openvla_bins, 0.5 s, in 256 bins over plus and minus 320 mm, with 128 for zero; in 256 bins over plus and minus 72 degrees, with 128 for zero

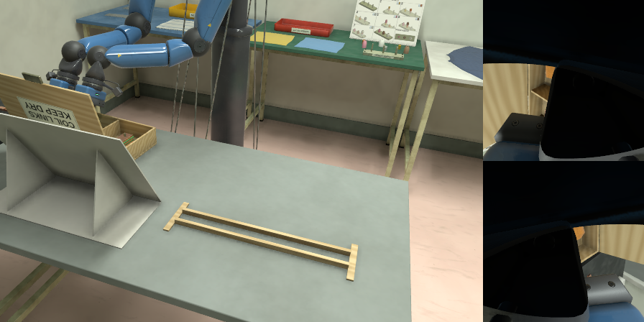R -604 -139 1355, -25 97 3, -32 -5 -95, 4. L -508 -113 1322, -24 97 3, 31 5 95, 4. Base. Camera 672, 5 -86 -51

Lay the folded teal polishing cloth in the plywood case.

123 142 125 128 128 128 0 124 142 125 128 128 128 2 128 128 128
